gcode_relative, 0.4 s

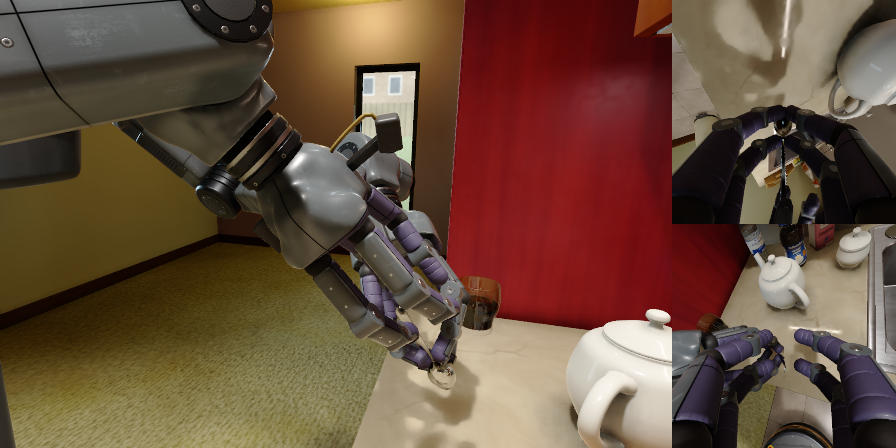R 619 -223 171, 70 16 -70, -6 -96 -28, 26, tips 22 -23 176, 22 23 176, -22 23 176, -22 -23 176. L 653 -168 86, 27 -63 -73, 85 -19 48, 0, tips 22 9 176, 22 -7 176, -22 -11 177, -22 9 176. Camera 536 -567 314, 2 98 -21, 100 -2 1

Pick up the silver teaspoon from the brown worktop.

T1 G91 G1 X0.0 Y0.0 Z0.0 A0.0 B0.0 C0.0 S11.3
T1 M100 (thumb) 0.0 7.9 -0.5
T1 M100 (index) 0.0 -8.5 0.0
T1 M100 (middle) 0.0 -8.5 0.0
T1 M100 (ring) 0.0 8.5 0.0
T2 G91 G1 X0.0 Y0.0 Z0.0 A0.0 B0.0 C0.0 S0.5
